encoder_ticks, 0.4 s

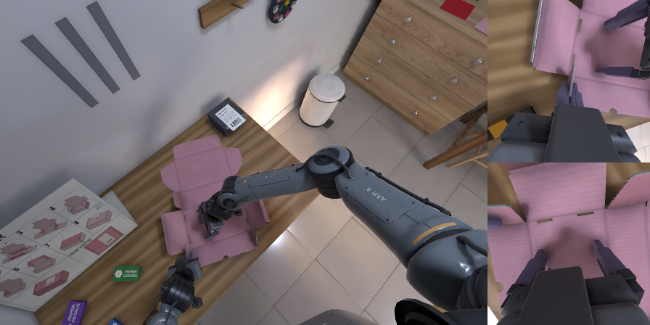R joints 49 9 -106 69 -31 -15 51, 366 78 20, 3 42 -91, 100 -6 0, 94. L joints -10 42 -59 111 18 -55 49, 267 161 55, 41 -7 -91, -7 -100 4, 7. Torso joints 581. Base. Camera 212 -21 928, 34 -14 -93, -38 -93 0
2610,2156,837,2834,1696,1881,2625,94,1931,2524,1375,3309,2254,1427,2601,7,581,0,0,2048

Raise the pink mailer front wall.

2604,2152,834,2825,1703,1883,2621,94,1847,2283,1776,3276,1724,1211,2663,0,580,0,0,2048
